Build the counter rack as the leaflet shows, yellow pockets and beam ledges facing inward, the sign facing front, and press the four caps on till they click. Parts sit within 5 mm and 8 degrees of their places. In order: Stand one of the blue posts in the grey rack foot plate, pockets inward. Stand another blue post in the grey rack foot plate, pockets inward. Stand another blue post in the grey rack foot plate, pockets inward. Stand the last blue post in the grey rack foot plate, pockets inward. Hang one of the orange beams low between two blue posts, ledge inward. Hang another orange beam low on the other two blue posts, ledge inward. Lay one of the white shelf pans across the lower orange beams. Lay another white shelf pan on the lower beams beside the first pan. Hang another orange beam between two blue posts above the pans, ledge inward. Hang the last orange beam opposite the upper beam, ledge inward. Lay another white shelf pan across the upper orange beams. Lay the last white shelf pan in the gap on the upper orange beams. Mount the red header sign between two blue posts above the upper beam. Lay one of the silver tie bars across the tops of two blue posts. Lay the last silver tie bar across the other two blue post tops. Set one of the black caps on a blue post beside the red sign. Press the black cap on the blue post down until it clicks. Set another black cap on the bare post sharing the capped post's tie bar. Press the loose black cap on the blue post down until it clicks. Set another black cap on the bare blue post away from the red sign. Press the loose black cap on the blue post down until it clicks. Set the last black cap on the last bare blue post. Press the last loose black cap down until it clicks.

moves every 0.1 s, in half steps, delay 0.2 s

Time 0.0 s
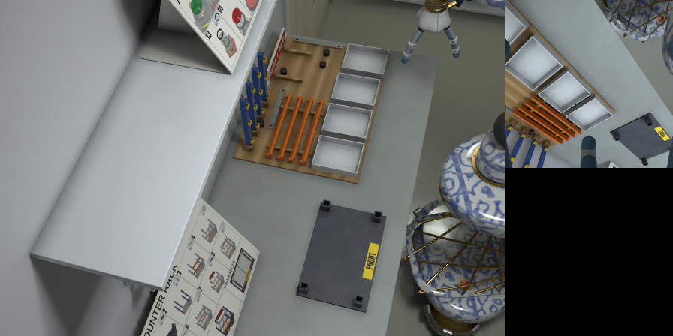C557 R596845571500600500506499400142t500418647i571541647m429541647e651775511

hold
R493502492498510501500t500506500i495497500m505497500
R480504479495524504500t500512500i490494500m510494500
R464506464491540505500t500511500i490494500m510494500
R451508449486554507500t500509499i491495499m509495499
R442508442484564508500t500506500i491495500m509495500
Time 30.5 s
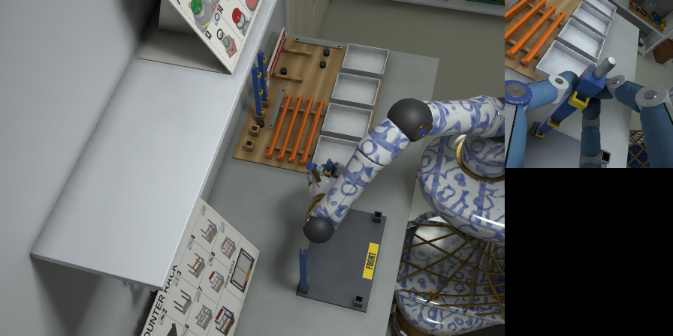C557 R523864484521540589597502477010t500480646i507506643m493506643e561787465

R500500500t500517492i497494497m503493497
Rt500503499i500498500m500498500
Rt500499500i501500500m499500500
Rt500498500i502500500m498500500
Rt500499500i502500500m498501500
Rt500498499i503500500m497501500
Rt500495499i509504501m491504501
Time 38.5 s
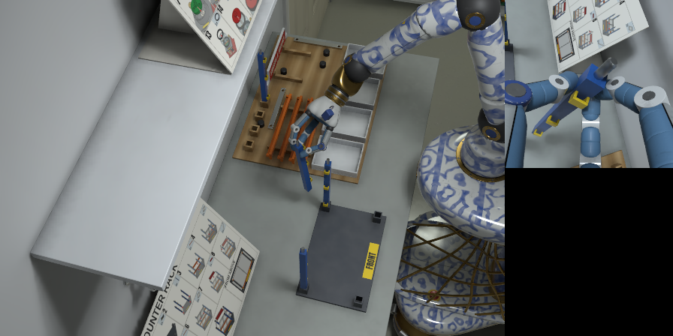C557 R502841483439551439430501571009t500481646i506507643m493507643e600754512

R552494393494474502500
R557494396494476502500
R559494397495476504500
R562496398495478504500
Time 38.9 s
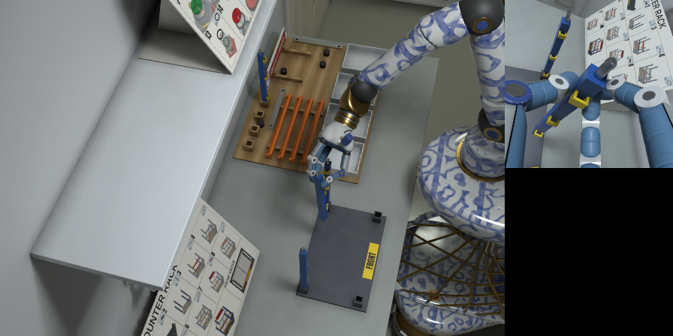C557 R511840461451548427417502556009t500481646i506507643m493507643e600753507

R565498399496480501500t500526485i499483494m503483494
R565502401496482501500
R566506403495484504500
R566512403495484504500
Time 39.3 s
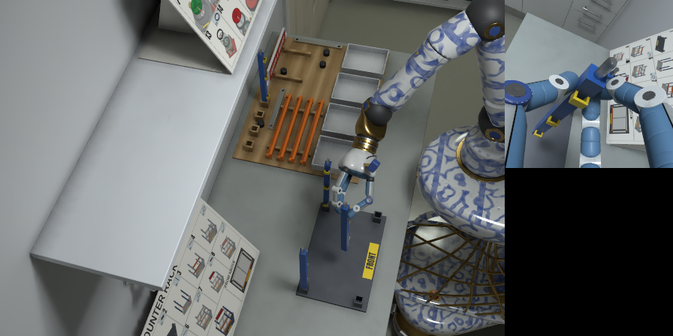C557 R527839436464544418409501541009t500481646i506507643m493507643e603751502

R565520406494486502500
R553538420496488501500
R537552441498492501500
R512554468
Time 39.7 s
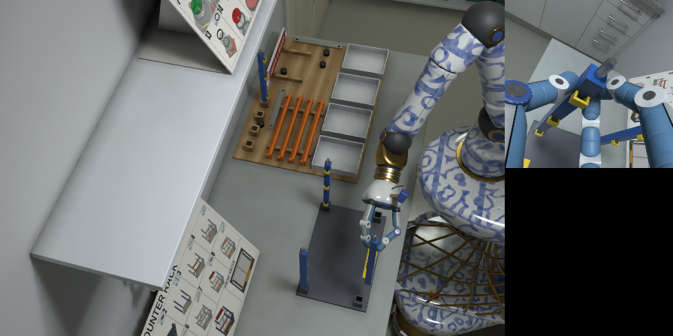C557 R541843415472541413405500531009t500481646i506507643m493507643e600751497

R497544491
R494524500
hold
R500500500
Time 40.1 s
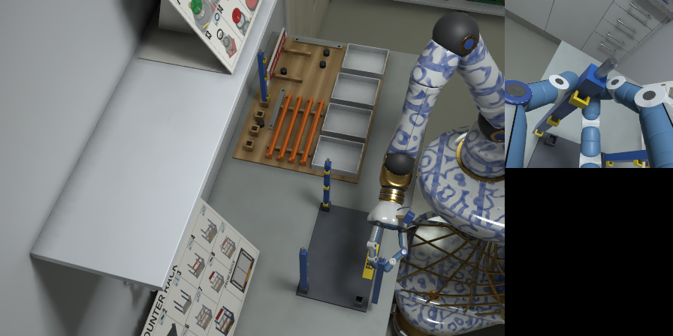C557 R543853409474540412404500529009t500481646i506507643m493507643e586757497

hold
R496500501
R481502507500498500500
R466504512500496500500
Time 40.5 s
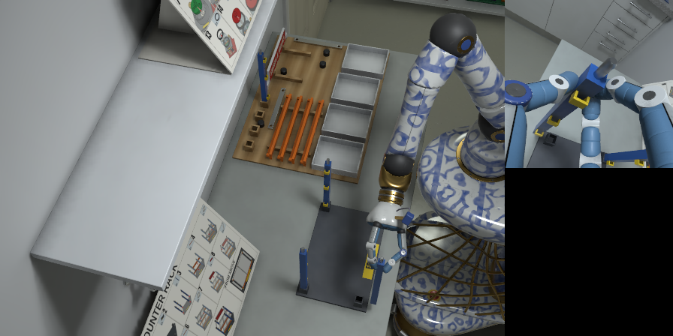C557 R543853409474540412404500529009t500481646i506507643m493507643e585758497

R458506514502494499500
R462506513
R477504508500498500500
hold
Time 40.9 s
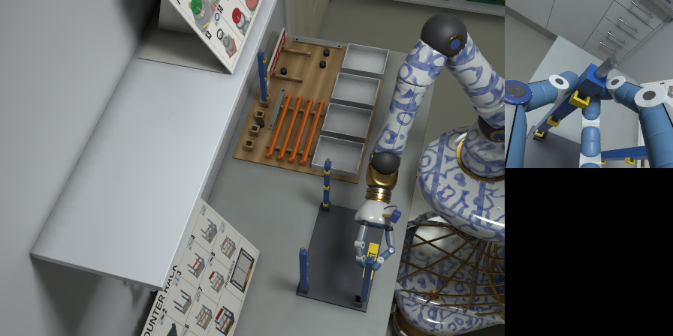C557 R537854411476541412403500526009t500481646i506507643m493507643e581761500

hold
hold
R500502500
R500504500
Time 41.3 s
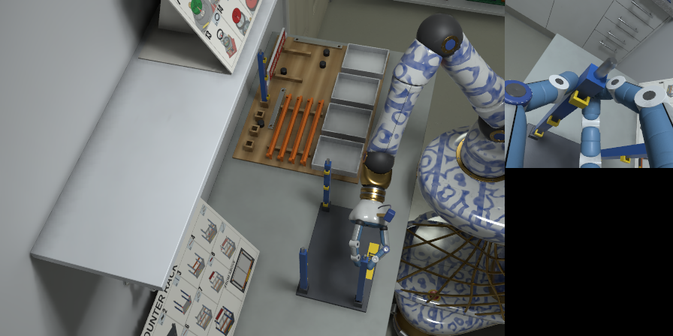C557 R534855412477541412403500525009t500481646i506507643m493507643e579762502

R500508500
R501510502
R501510502
R500508500
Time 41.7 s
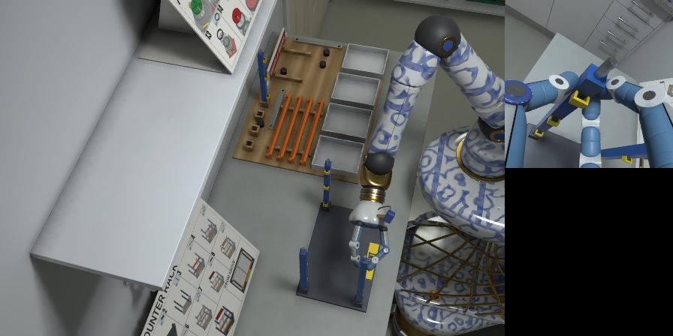C557 R534856412477541412403500525009t500481646i506507643m493507643e578763502

R500510500
R500510500
R500510500
R500508500
